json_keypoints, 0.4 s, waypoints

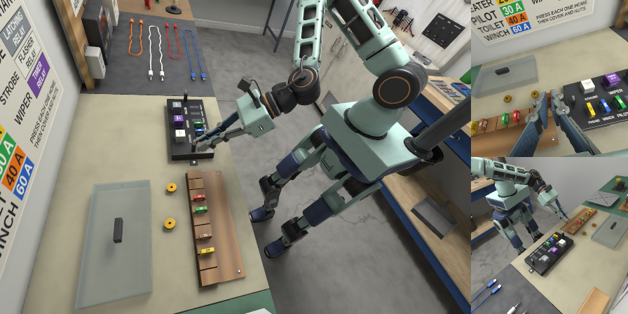R 558 -65 1006, 75 -12 -65, -17 -99 -1, 7. Base. Camera 722 289 1445, -40 -50 -77, -90 38 21
{"arm": {"points": [468.3, -50.2, 1083.9, 560.4, -51.5, 1005.8, 555.8, -78.6, 1005.6]}, "base": [0.0, 0.0, 0.000]}

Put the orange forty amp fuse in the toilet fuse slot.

{"arm": {"points": [431.0, -207.8, 1078.7, 522.2, -213.6, 1000.3, 518.9, -233.3, 1000.4]}, "base": [-0.1, 0.1, 0.000]}
